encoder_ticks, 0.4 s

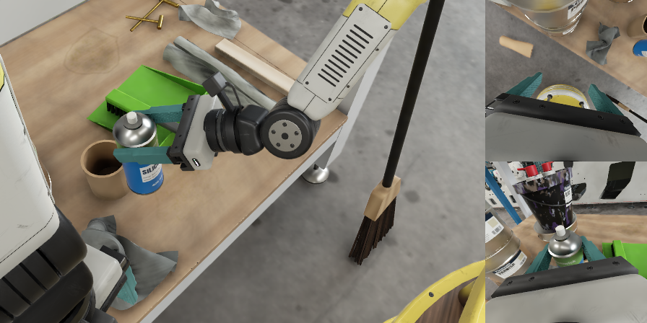R joints 46 94 24 89 -47 -48 -30, 714 -217 233, 89 24 -38, 26 -97 0, 66. L joints -13 62 -9 105 -6 15 15, 560 74 316, 0 0 -100, 0 -100 0, 110. Camera 410 107 825, 18 -51 -84, -90 -43 7
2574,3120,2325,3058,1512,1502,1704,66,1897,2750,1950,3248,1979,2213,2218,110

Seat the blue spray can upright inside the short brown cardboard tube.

2518,3139,2372,2901,1508,1608,1770,56,1897,2750,1950,3249,1979,2213,2218,110
